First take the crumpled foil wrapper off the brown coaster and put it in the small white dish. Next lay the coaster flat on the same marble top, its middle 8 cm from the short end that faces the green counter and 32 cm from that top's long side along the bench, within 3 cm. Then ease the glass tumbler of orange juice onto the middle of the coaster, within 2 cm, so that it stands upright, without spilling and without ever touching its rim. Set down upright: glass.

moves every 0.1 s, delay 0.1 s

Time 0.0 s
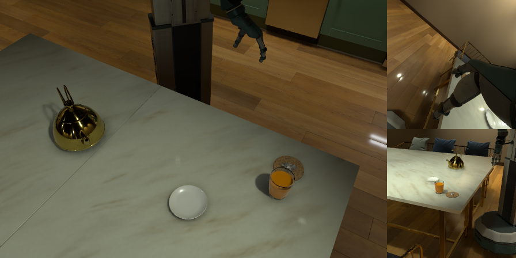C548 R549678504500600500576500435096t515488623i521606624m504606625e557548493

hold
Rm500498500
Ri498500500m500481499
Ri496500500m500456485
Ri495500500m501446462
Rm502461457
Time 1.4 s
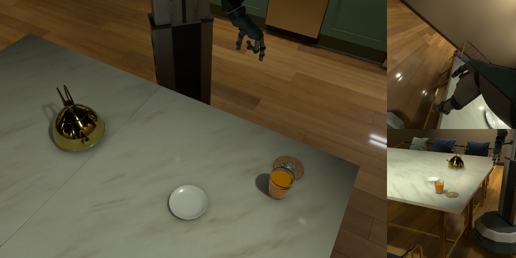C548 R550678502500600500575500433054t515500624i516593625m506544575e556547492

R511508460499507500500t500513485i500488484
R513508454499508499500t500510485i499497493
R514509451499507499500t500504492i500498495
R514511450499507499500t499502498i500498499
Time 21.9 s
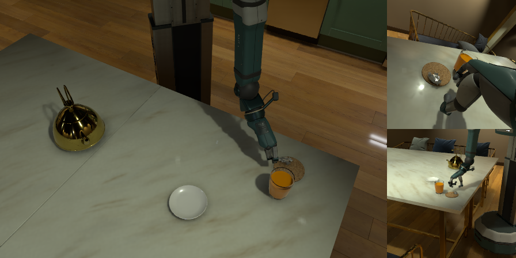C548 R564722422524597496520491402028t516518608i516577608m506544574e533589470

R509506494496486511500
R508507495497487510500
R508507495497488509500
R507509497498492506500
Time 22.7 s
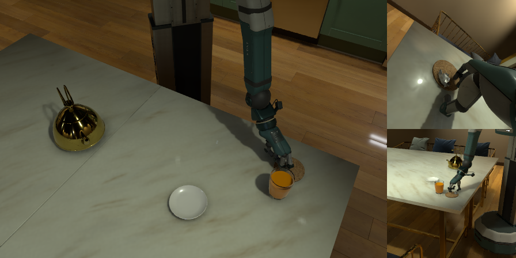C548 R570728418504600493549492413030t516516607i516578608m506544574e536596472

R508500505500499500500
R508500505500498500500
R508500505
R507500504500499500500
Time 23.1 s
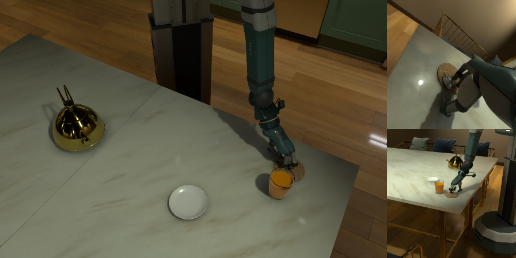C548 R574729420504600492552491415030t516516607i516578608m506544574e537596473

R507500503500499500500
R505499500
R503499496
R502499495
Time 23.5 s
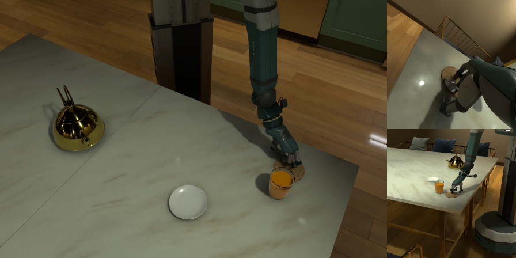C548 R576729421504600493553491416030t516516607i516578608m506544574e539596474

R502499496
hold
hold
hold
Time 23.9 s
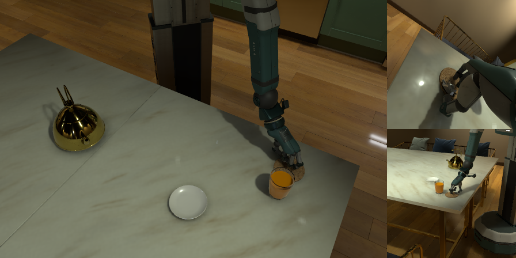C548 R577728420505600492553491416030t516516607i516578608m506544574e539597474

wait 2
R499500500502504497500
R498500500503509493500
R498500500504511491500
R498500501504512490500
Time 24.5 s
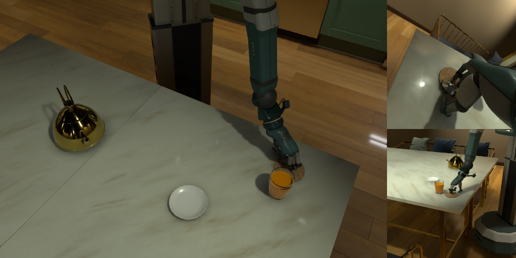C548 R577728420510599495545491411030t516516607i516578608m506544574e538597474

R498500501504512491500
R498499500503510492500
R499499500502506495500
hold
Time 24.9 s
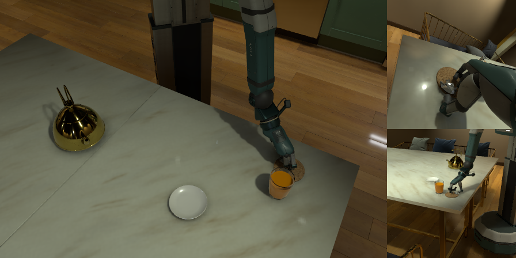C548 R577728420522597498529491405030t516516607i516578608m506544574e537597473

hold
Rt501505500i501494500
Rt502512499i502488500
Ri502488500
Rt501509500
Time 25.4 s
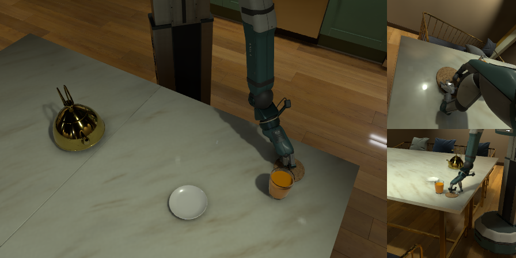C548 R577728420523597498528491404022t516521607i517572608m506544574e537597473

Ri500495500
Rt499496500i500499499
Rt499492499m500500498
Rt499496499i500496499m500500497
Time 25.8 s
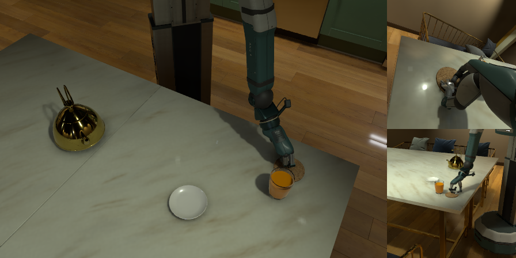C548 R577728420523597498528491405013t517527607i518565608m506544574e537597473

Ri500496500m500500497
Rt500501500m500500498
Rt501509500i500500501m500500503
Rt500501500i500499500m500500502
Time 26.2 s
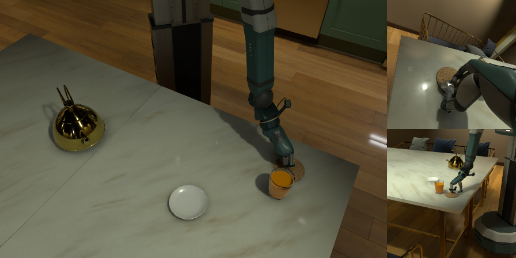C548 R577728420523597498528491405015t516523606i518562607m506544571e537597473

Rm499500500
Rm500500498
R500498500t500501500i500497499m500500498
R500496500
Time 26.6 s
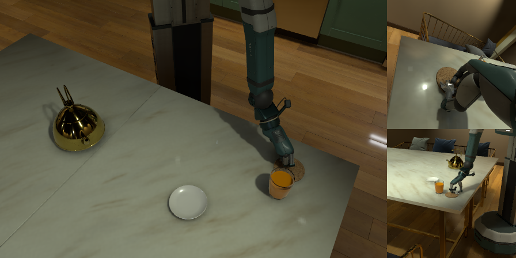C548 R577728420523597498528491405014t516524606i518562608m506544572e537597473

R500493500
R499491500
R498487500
R494484500500501500500
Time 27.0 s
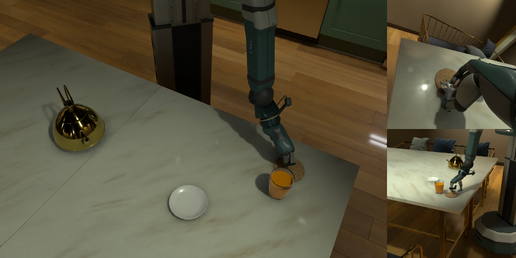C548 R576725420523597498528491405013t517524607i518562608m506544571e538594473

R482481501500503500500
R467482503500505500500
R455488504500507501500
R449495503500507502500
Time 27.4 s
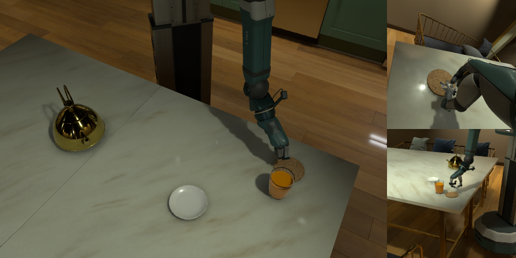C548 R569718421523597497524491403013t517524607i518562608m506544571e535585471

R447500501501507503500
R447501498501507504500
R447500494501506505500
R446500490501506505500
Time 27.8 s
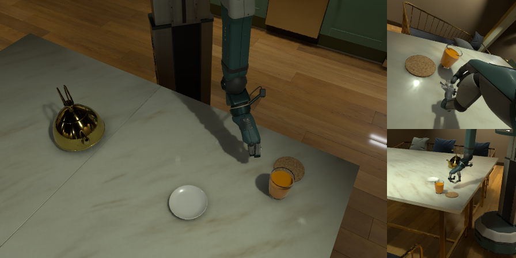C548 R547717421519598495514492401013t517524607i518562608m506544571e524581466

R448500485501506505500
R450500480502506505500
R453499472502505505500
R456499466501504505500
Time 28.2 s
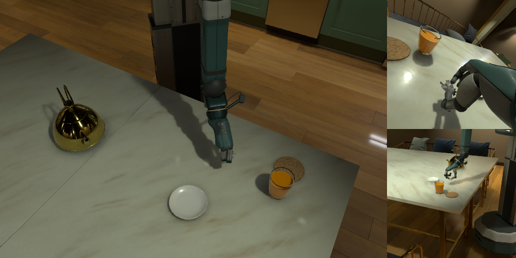C548 R525717415511599496506495400013t517524607i518562608m506544571e510580462

R462500461501503504500
R467500457502502504500
R469500455502501504500
R470501455502501504500
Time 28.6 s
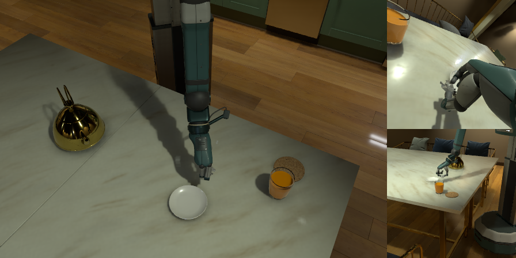C548 R509717398505600498501498400013t517524607i518562608m506544571e500583461

R473507460501501503500
R479513468500501502500
R487516482
R495514493
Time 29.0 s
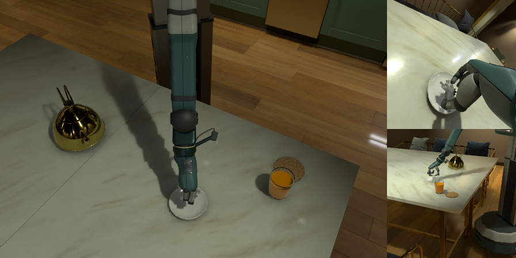C548 R498720381500600500500500400013t517524607i518562608m506544571e494595461

R499508499
hold
R500501500500500500500
hold
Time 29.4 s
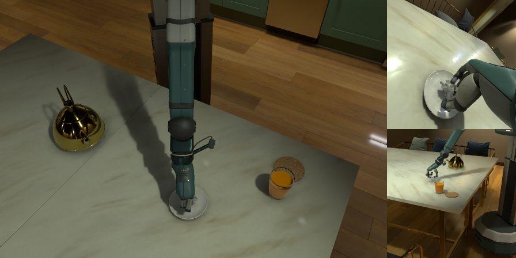C548 R497723379500600500500500400013t517524607i518562608m506544571e494601462

hold
R500504501
R500509501
R500511501
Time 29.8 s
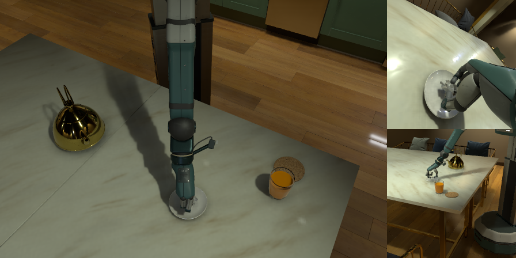C548 R497724379500600500500500400013t517524607i518562608m506544571e494602462

R500509500
R500505500
Ri500499500
hold
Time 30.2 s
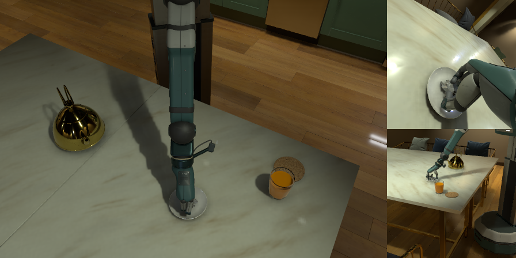C548 R497728379500600500500500400013t517524607i518561608m506544571e494607463

Rt500499500i500501500
Rt500496500i500504500
Rt499494501i499506500
Rt500496500i499510500m500500502
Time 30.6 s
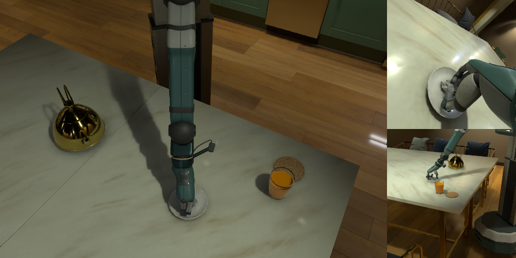C548 R497728379500600500500500400015t516523607i518563608m506544571e494607463

Rt500501499i499507500
Rm500500502
Rm500500502
hold
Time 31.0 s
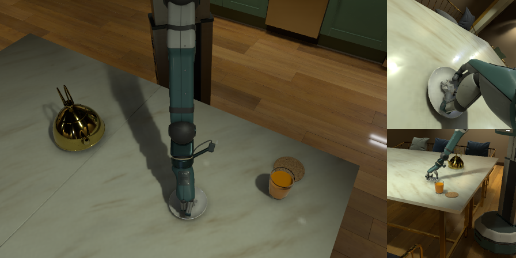C548 R497728379500600500500500400022t516521606i517572608m506543573e494607463

hold
R500494500
R500486500t500496501i499506500
R500474500t499489509i499510509
R500463500t499489510
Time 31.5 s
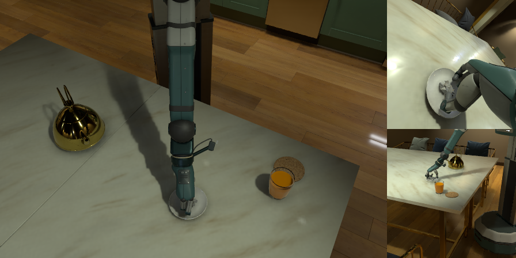C548 R497725379500600500500500400023t516520607i516574608m506543574e494603462

R500454500t499492507i500507507
R502449500
R511452504500498500500t499498501
R523460509501496500500t500499501i499501501
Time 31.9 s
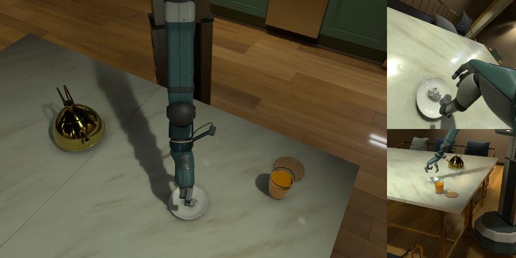C548 R497707379500600499500499400040t515509616i516584618m506543574e494583460

R536475514501494500500
R545489517501492500500
R549498519500491500500
R550500519500491500500
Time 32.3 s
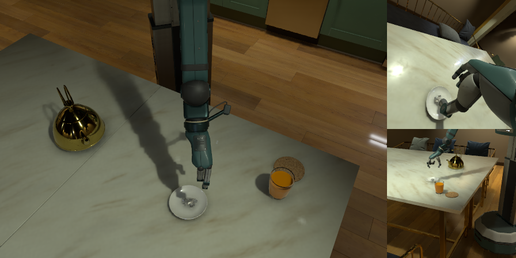C548 R511695385500600500508500400041t515508617i515586619m506543574e501569462

R551500519501491500500
R551500519501490500500
R551500520500490500500
R551500520500491499500
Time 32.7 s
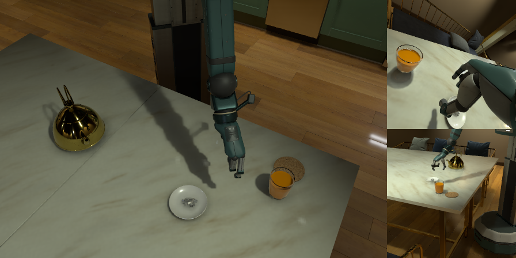C548 R532695394499600500522500403041t515508617i515586619m506543574e512566464

R551500520500491499500
R552500520500490500500
R551500520500490500500
R551501520500490500500
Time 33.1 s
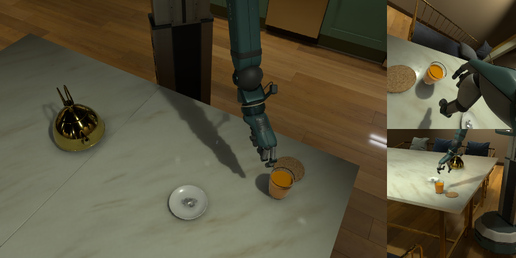C548 R553695402500600500536500407041t515508617i515586619m506543574e524566468

R550505519500491500500
R546512518500491500500
R534528514500494500500
R521541509500497499500
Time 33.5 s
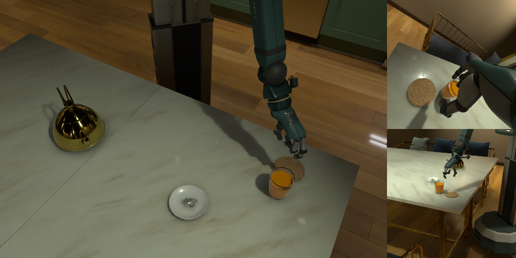C548 R573697411499600500549500413041t515508617i515586619m506543574e535569473

R509545504500499499500
R503541502
R501531501
R500519500
